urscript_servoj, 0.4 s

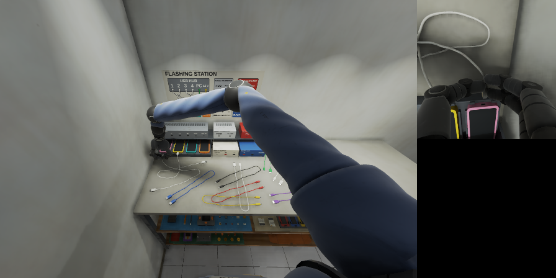R joints 91 1 -111 74 -61 5 85, 830 207 48, 6 15 -99, 18 97 16, 0, tips 0 -13 159, 15 5 159, -15 12 160. Torso joints 761. Base. Camera 143 -14 766, 75 -12 -65, -15 -99 0
servoj([1.5910, 0.0233, -1.9341, 1.2976, -1.0662, 0.0949, 1.4885])
rq_move(255)
set_thumb([0.000, -0.013, 0.159])
set_index([0.015, 0.005, 0.159])
set_middle([-0.015, 0.012, 0.160])
set_torso([0.761])
set_base([0.000, 0.000, 0.0000])

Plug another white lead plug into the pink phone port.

servoj([1.5614, 0.1186, -1.9032, 1.3871, -0.9446, 0.0018, 1.4832])
set_thumb([0.000, -0.011, 0.157])
set_index([0.015, 0.004, 0.159])
set_middle([-0.015, 0.008, 0.159])
set_base([0.000, 0.000, 0.0004])
